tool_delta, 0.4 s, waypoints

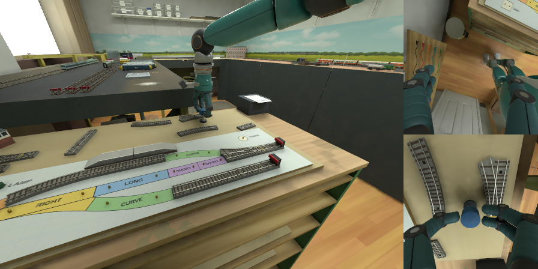R 5 210 529, 0 100 3, -34 -2 94, 35, tips 0 -27 129, 12 26 130, -12 26 131. L -388 -90 -228, 0 100 0, 79 0 61, 126, tips 0 75 145, 12 -74 147, -12 -74 147. Base. Head -43 30. Camera 252, 0 49 87, 100 0 0

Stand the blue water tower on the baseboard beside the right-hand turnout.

R500500500500500500488t500504500i500493500m500492500 B500500500 E501500
